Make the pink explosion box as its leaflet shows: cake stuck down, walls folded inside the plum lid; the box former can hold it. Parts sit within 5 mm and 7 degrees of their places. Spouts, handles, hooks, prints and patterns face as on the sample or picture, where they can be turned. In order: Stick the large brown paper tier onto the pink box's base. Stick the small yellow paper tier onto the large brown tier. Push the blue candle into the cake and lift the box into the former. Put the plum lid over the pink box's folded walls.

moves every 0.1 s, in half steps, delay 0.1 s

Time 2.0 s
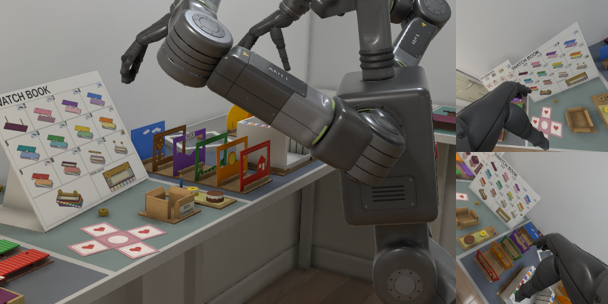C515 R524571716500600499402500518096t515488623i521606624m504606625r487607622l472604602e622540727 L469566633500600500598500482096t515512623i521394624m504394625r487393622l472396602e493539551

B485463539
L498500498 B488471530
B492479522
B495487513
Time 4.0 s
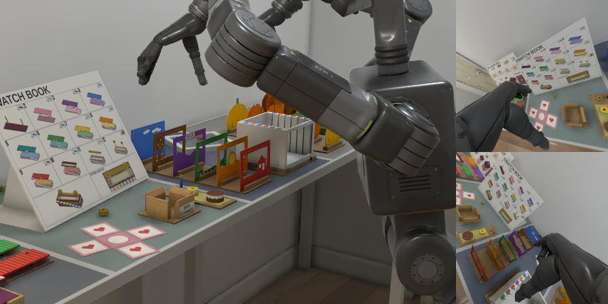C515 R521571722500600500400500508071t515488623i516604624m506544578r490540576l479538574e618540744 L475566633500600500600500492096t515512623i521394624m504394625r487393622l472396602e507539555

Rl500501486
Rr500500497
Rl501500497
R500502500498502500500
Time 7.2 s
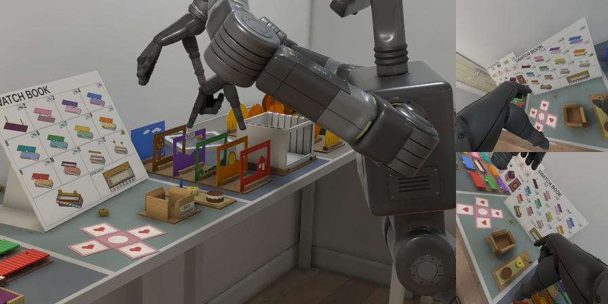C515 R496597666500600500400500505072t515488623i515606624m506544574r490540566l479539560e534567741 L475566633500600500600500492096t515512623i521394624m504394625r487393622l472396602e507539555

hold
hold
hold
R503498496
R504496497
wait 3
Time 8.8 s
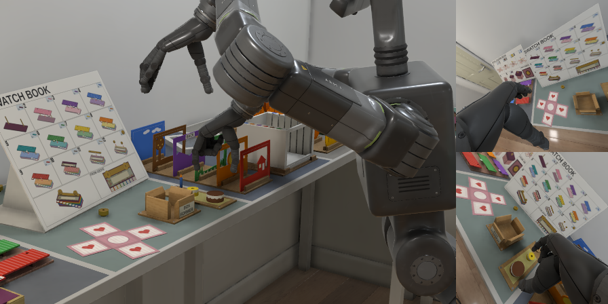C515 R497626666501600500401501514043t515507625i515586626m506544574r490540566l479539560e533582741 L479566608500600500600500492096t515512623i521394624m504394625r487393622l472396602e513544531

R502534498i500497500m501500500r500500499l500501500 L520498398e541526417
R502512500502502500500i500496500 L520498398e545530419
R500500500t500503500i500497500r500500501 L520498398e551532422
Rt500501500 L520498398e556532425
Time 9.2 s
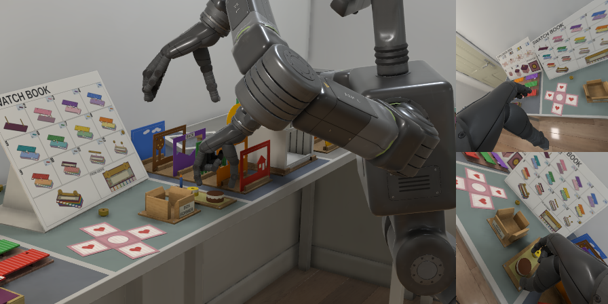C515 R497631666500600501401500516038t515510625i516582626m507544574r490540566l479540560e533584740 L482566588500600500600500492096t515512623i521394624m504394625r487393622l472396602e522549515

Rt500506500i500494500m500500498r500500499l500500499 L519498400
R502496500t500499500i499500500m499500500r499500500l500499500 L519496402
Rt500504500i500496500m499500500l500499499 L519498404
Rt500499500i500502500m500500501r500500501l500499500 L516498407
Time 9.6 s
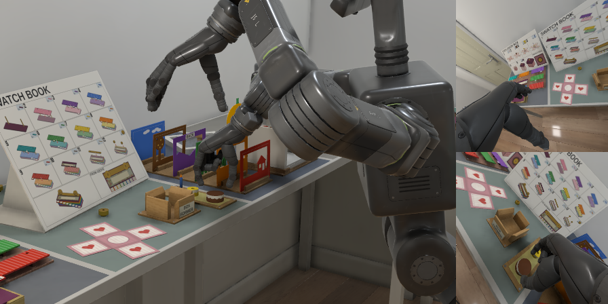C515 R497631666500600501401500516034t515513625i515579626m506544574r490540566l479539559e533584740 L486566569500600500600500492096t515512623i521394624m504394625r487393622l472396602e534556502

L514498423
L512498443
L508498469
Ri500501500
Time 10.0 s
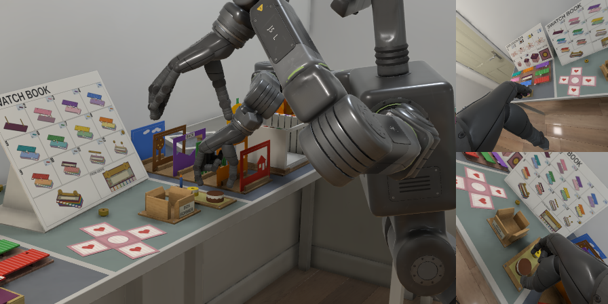C515 R497631666500600501401500516034t515513625i515581626m506544574r490540566l478539559e533584740 L488566557500600500600500492096t515512623i521394624m504394625r487393622l472396602e541561496

hold
hold
hold
hold
R502498502 L504494503
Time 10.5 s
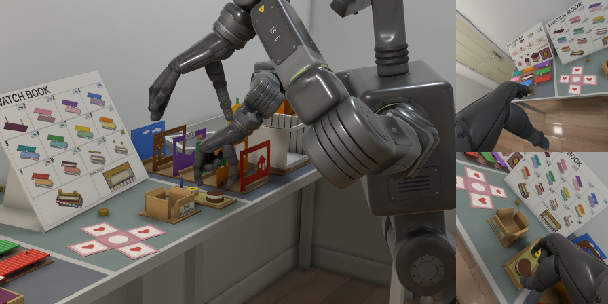C515 R497631666500600501401500516035t515513625i515581626m506544574r490540566l478539559e533584740 L488566557500600500600500492096t515512623i521394624m504394625r487393622l472396602e541561496

hold
hold
R502498502
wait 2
R504508503498500502500
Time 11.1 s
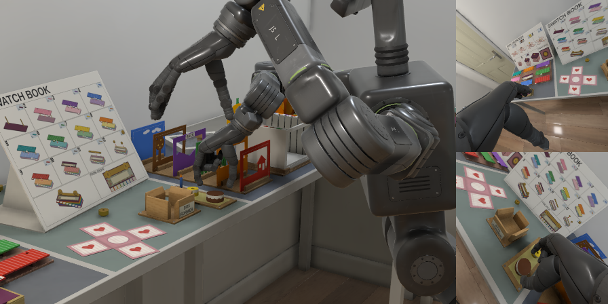C515 R496631666500600501401500516035t515513625i515581626m506544574r490540566l478539559e533584741 L488566557500600500600500492096t515512623i521394624m504394625r487393622l472396602e541561496

R505518505
R505528505
R502526502t500503500i500497500
R500522500l500501500
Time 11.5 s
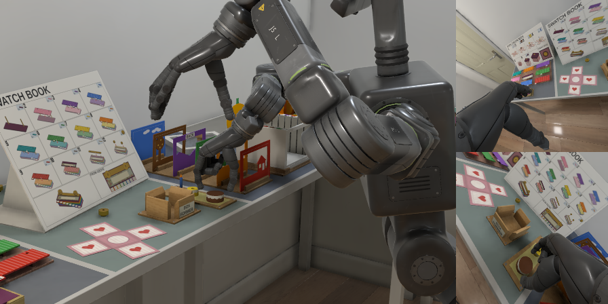C515 R497634667500600500401500515035t515513625i515581626m506544574r490540566l478539559e534587741 L488566557500600500600500492096t515512623i521394624m504394625r487393622l472396602e541561496

R502516500t500507499i500493499m500500498r500500498l500501499
R502510500t500503500i500496500m499500500r500501500l501500500
R502506500t500504500i500495500m500500501r500500501
Rt500503500i500496500m500500501r500500501
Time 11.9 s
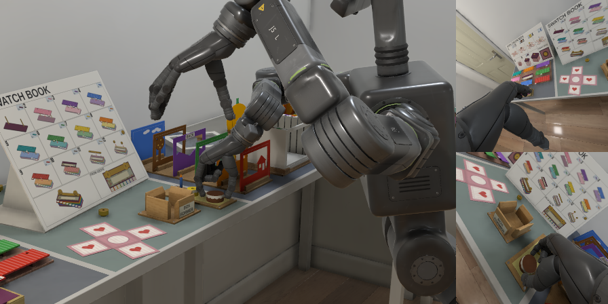C515 R497638666500600500401500516026t515518624i515575625m506544573r490540566l479539559e535589741 L488566557500600500600500492096t515512623i521394624m504394625r487393622l472396602e541561496

Rt500504500i500495500
Rt500504500i500495500
Rt500502500i500498500
Rt500506499i500494499m500500498r500500498l500501499
R502488500t500510498i501490498m500500497r500500497l500500497
R502470500t500511498i501489498m500500497r500500497
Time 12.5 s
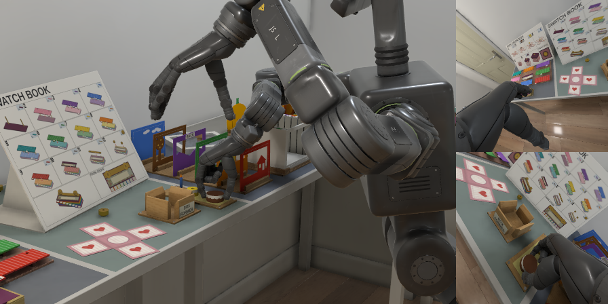C515 R497638666500600500401500516022t515521625i515572626m506544573r490540565l479539559e534589741 L488566557500600500600500492096t515512623i521394624m504394625r487393622l472396602e541561496

R491448489t501512498i502487497m500500497r500500497l501500497
R479432473m500500497r500500497e465460471
R460428448i501487497m500500497r500500497l501501498
R443438428t501513497m500500497r500500497l500500498 L502498500
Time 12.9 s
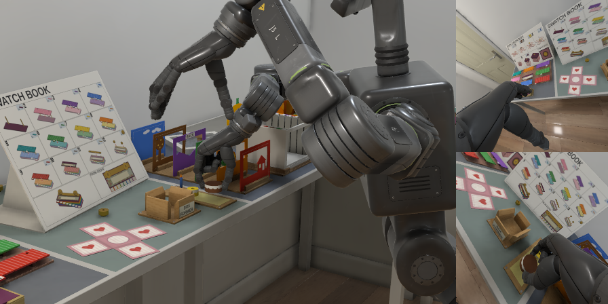C515 R494628663500600500401500516021t515521624i516571625m506544569r490540561l479539555e529582737 L488566557500600500600500492096t515512623i521394624m504394625r487393622l472396602e541561496

R431456412
R426472405m500500497r500501497l500500498
R424486405e438486403
R424496405m500500497l500501498
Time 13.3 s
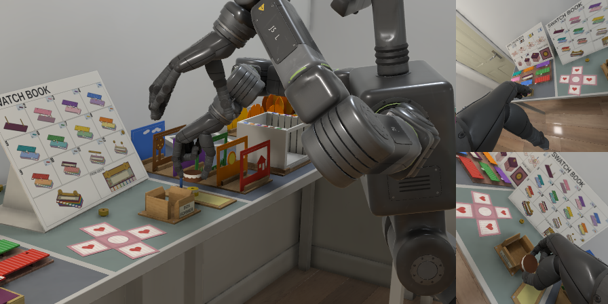C515 R481621646500600500401500515021t515521624i515571625m506544565r491541558l479540553e515579719 L488566557500600500600500492096t515512623i521394624m504394625r487393622l472396602e541561496

R424504405t501512498m500501498r499501499
R426512405
R425520407
R425528407r500501499l500501499e475510396
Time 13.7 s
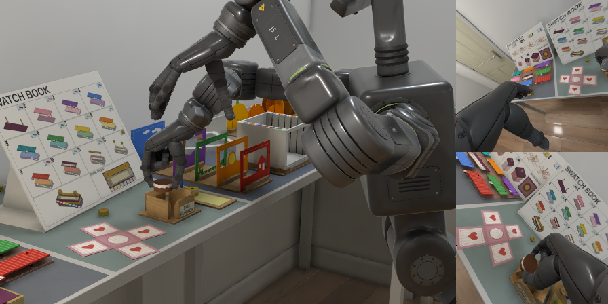C515 R466622628501600500401500516021t515521624i515571625m506545563r490541557l479540551e507580699 L488566557500600500600500492096t515512623i521394624m504394625r487393622l472396602e541561496

R429536414e483512399
R436544423e488518404
R450548439
R467548461
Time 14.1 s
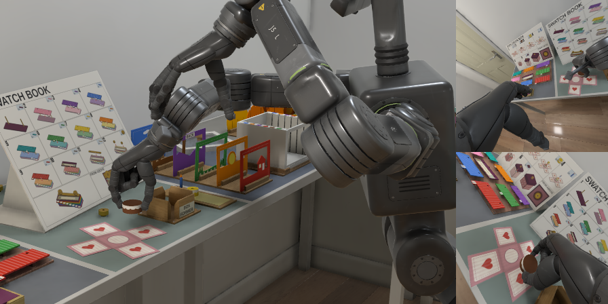C515 R452629611501600500401501516021t515521624i515571625m506545563r490542556l478541551e505583680 L488566557500600500600500492096t515512623i521394624m504394625r487393622l472396602e541561496

R484534484
R494518497
hold
hold
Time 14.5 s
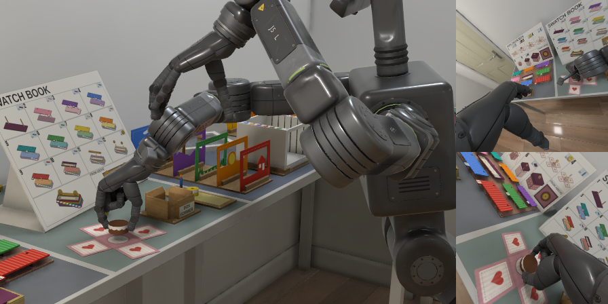C515 R449635607500600500401500516021t515521624i515571625m506545563r490542556l478541551e505586677 L488566557500600500600500492096t515512623i521394624m504394625r487393622l472396602e541561496

hold
R502506500
R502514500
R502520500
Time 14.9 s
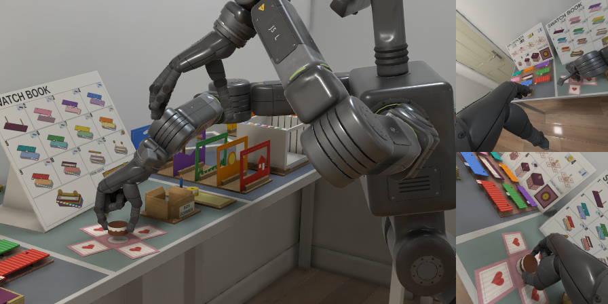C515 R449637607500600500401500516021t515521624i515571625m506545563r490542556l478541551e505586677 L488566557500600500600500492096t515512623i521394624m504394625r487393622l472396602e541561496

R502518502t500513498r500501500
R502514502
R502510502
hold
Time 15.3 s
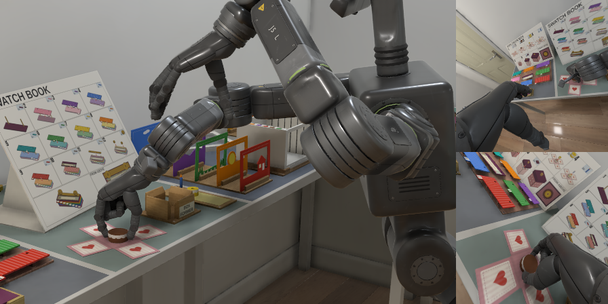C515 R449639607500600500401500516021t515521625i515570625m506545563r490543556l478541551e505588677 L488566557500600500600500492096t515512623i521394624m504394625r487393622l472396602e541561496

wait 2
R502502502t500506499i501494499
R502500502t501500500i500500501
R502498502t500499500i500501500
R502496502t500499500i500501500
R502490502t500498500i500502500
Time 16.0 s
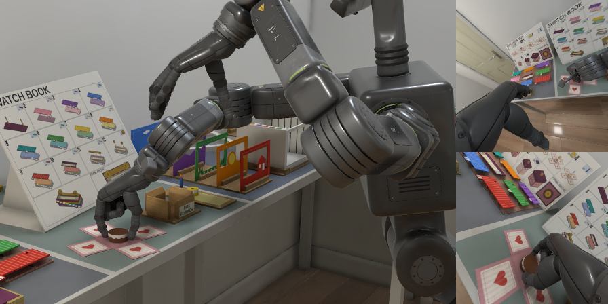C515 R449639607500600500401500516024t515519625i514572626m506545563r490543556l478541551e505588677 L488566557500600500600500492096t515512623i521394624m504394625r487393622l472396602e541561496

R502482502t500497500i500503500
R502468502t500493500i500508500m500499504r500498503l500500502
R503454504m500498507r500497504l500499503
R510436517m500498507r500498506l501498506e498462516
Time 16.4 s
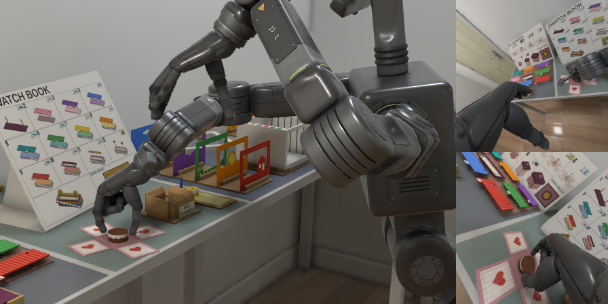C515 R449635607500600500401500516033t514513625i514579626m506543567r490541559l478541552e505586677 L488566557500600500600500492096t515512623i521394624m504394625r487393622l472396602e541561496

R519426537t501505500i501496500m500500507r500499507l501498507
R534432567t501507499
R549452591t500503500i500498500m500501503r500500503
R554474608t500502500i500498500e518488611
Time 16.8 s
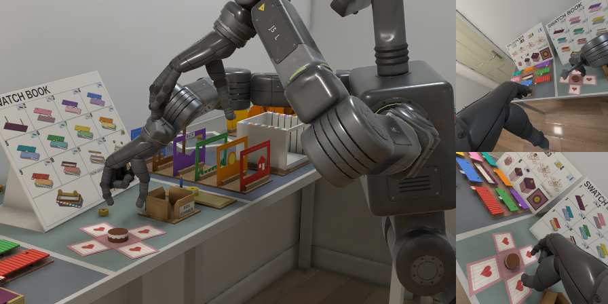C515 R454623618499600500401499516027t515518624i515576626m506543574r490540566l479539559e505580690 L488566557500600500600500492096t515512623i521394624m504394625r487393622l472396602e541561496

R558486611t500505500i500493499m500500499r500500499l500500499
R558498611t500501500i500498500m500500501r500500501l500500501
R560504611i500501500m500500501r500500501l500500501
R558510613m500500501r500500501e550506608
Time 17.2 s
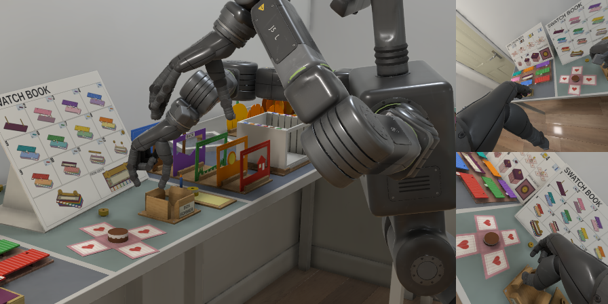C515 R465621639499600499401499516024t515519624i515574625m506543574r490540566l479539560e512580712 L488566557500600500600500492096t515512623i521394624m504394625r487393622l472396602e541561496

R558512613
R558516613
R556520608
R553524602
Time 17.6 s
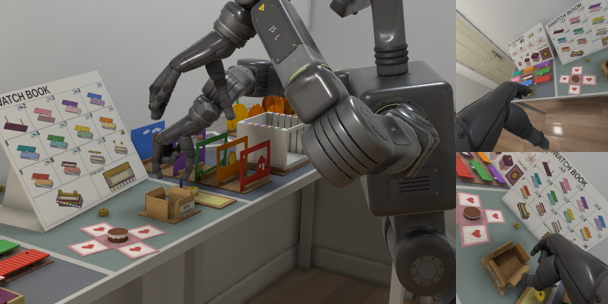C515 R476625660499600499401499516026t515518624i515575625m506543575r490540566l479539560e524582732 L488566557500600500600500492096t515512623i521394624m504394625r487393622l472396602e541561496

R549524591e581508577
R537524571e567504557
R526522548
R515516524
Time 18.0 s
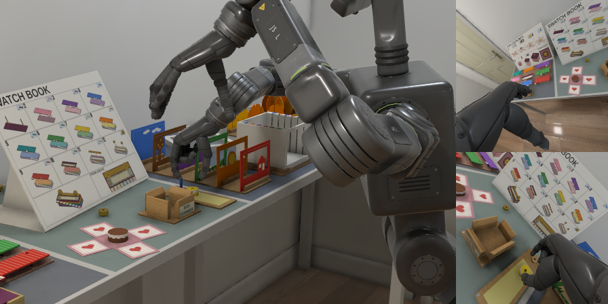C515 R483629674499600500401500516026t515518624i515575625m506543575r490540566l479539560e538583744 L488566557500600500600500492096t515512623i521394624m504394625r487393622l472396602e541561496

hold
hold
hold
hold
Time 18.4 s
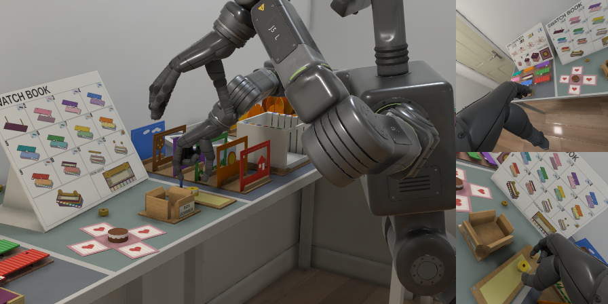C515 R484630675500600500401500516026t515518624i515575625m506543575r490540566l479539560e539584745 L488566557500600500600500492096t515512623i521394624m504394625r487393622l472396602e541561496

R502508500502500500500
R502518500
R502528500
R502528500t500503500i500497500
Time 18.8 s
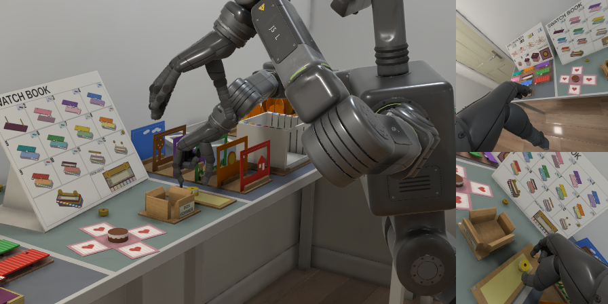C515 R484634675500600501401500516026t515518624i515575625m506543575r490540566l479539560e539585745 L488566557500600500600500492096t515512623i521394624m504394625r487393622l472396602e541561496

R502524500t500504500l500500499
R502516500t501508499i501492499m500500497r500500498l500500498
R500508500t500504500i500496500m499500500r499500500l501500500
R500504500t500504500i500496500m500500501l500500501
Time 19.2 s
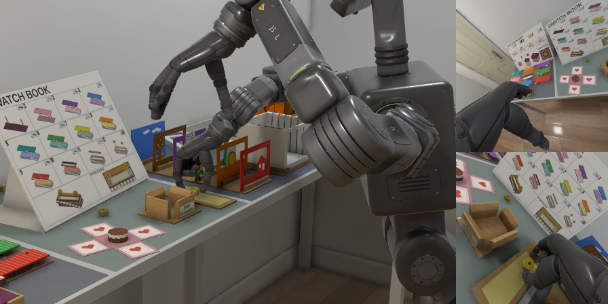C515 R484637675500600501401500516016t516525624i516569625m506543573r490540565l479539559e539587745 L488566557500600500600500492096t515512623i521394624m504394625r487393622l472396602e541561496

R502502500i499497500r500500501l500500501
Rt500503500i500495500
Rt500499500i500495500
R502498502i500498500
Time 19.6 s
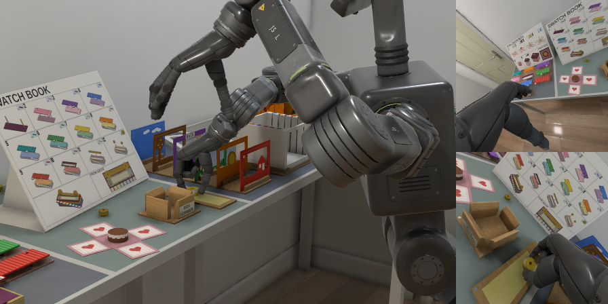C515 R483638675500600501401499516014t515525624i515565626m506543575r490540566l478539560e539588745 L488566557500600500600500492096t515512623i521394624m504394625r487393622l472396602e541561496

Rt500504499i500497499m500500499r500500499
R502490500t500509498i501492497m500500497r500500497l501500498
R502472498t500507499i501495499
R496450487500498500500i501495499m500500497r500500497l501500497
R484432470500496500500m500500497r500500497e467466477
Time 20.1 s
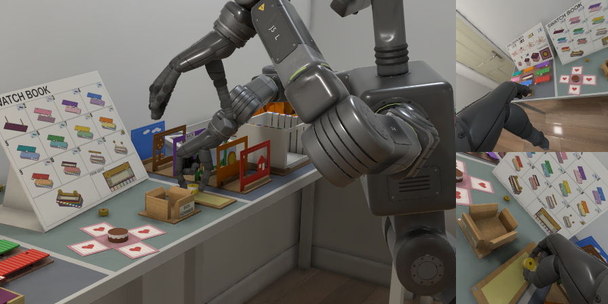C515 R483634674500600501401500515012t515527624i516565625m507543571r490540563l479539557e538586744 L488566557500600500600500492096t515512623i521394624m504394625r487393622l472396602e541561496

R471430444500494500500t501506499i501493498m500500497r500500497l500500497e443464454
R460440420500494500500t501507499m500500497r500500497e426470434
R452460403500494500500m500500497l500501498e418480417
R447476394500494500500t501508498m500500497r500501498l500501498e420488407
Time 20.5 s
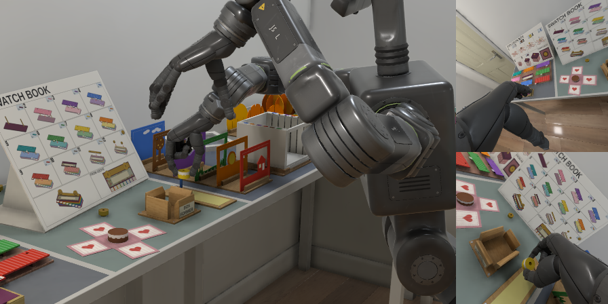C515 R476623661500600501401500511012t515527624i516564625m507544568r490540560l479539554e525580733 L488566557500600500600500492096t515512623i521394624m504394625r487393622l472396602e541561496

R447488394500494500500m500500497r500501498e428492404
R450496392500492502500t501509498i500492498m500501498l500501498e436498401
R448504392500492502500t501509498i500491498m500501498r500501498e445502400
R447510394500494502500t501510497i501490497m500501498e453506397
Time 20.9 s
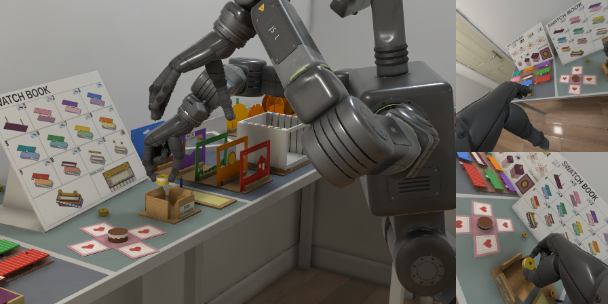C515 R466622640500600501400500507012t515528624i515565625m507544564r490541558l478541552e513579714 L488566557500600500600500492096t515512623i521394624m504394625r487393622l472396602e541561496

R447516394498494502500t502511497i502489497l500501499e461508396
R449520396498494502500r499501499e467510395
R451524401498494502500e475512398
R453526409500494502500t501511497r500501499
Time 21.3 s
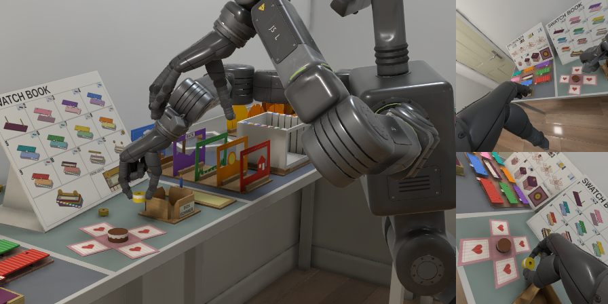C515 R455626619501600501400501503012t516528624i515564625m507545563r490542556l478542551e506581694 L488566557500600500600500492096t515512623i521394624m504394625r487393622l472396602e541561496

R462526424500494502500
R473526448500494502500
R486520470498494502500
R493510489
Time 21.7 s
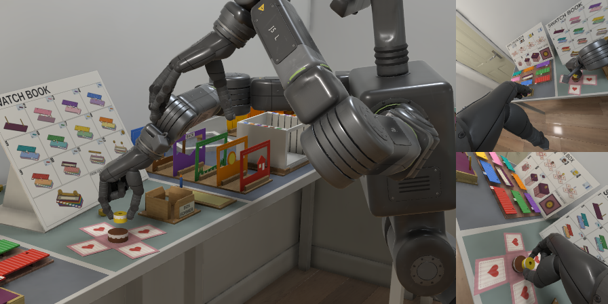C515 R449631607500600501400500499012t516528624i515564625m507545563r490542556l478542551e505584681 L488566557500600500600500492096t515512623i521394624m504394625r487393622l472396602e541561496

hold
hold
hold
R502504502
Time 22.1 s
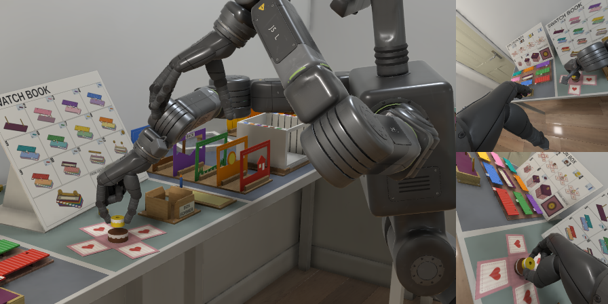C515 R449631607500600500400500498012t516528624i515564625m507545563r490542556l478542551e505584681 L488566557500600500600500492096t515512623i521394624m504394625r487393622l472396602e541561496

R501512504
R501516504
R501516504
R502512502
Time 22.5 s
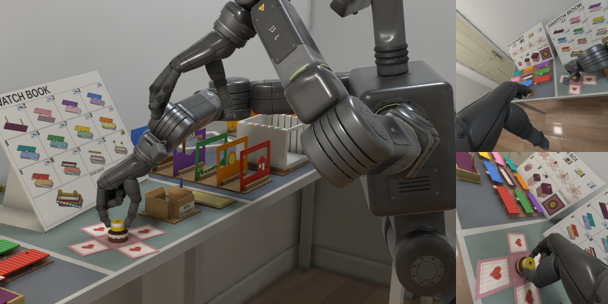C515 R449634607500600500400500498012t516528624i515564625m507545563r490542556l478542551e505586682 L488566557500600500600500492096t515512623i521394624m504394625r487393622l472396602e541561496

R502508502
hold
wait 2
Rt500505499i500495499
R502500502t500501500i500501500
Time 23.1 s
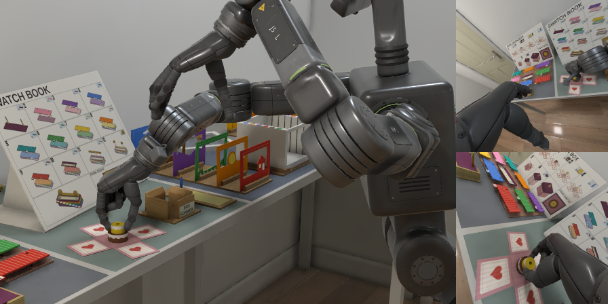C515 R449635607500600500400500498014t516527624i515566625m507545563r490542556l478542551e505586682 L488566557500600500600500492096t515512623i521394624m504394625r487393622l472396602e541561496

R502498502t500499500
R502496502t500499500i500502500
R502490502t500498500i500502500
R502480502t500497500i500503500
R502468502t500493500i500507500m500499504r500500503l501498502
R503454504t500494500m500498507r500499504l501498503e498472500
